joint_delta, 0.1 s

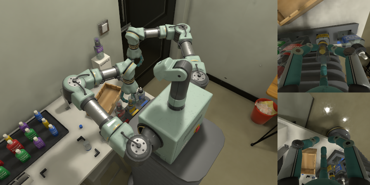R joints 97 52 -94 99 -121 110 17, 502 -301 1031, 0 0 -100, -100 9 0, 28, tips 0 -22 147, 19 11 146, -19 11 147. L joints 102 1 -98 111 -106 95 11, 334 -70 1026, -6 3 -100, 37 -93 -5, 30, tips 0 21 146, 20 -13 145, -21 -13 146. Torso joints 414. Base. Camera -177 450 1958, 42 -49 -77, -77 -64 -2

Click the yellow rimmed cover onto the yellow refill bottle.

R500499500498500500499499i500500500m499500500 L496500496499498498500485t500491496i483506493m520508491 B500500500
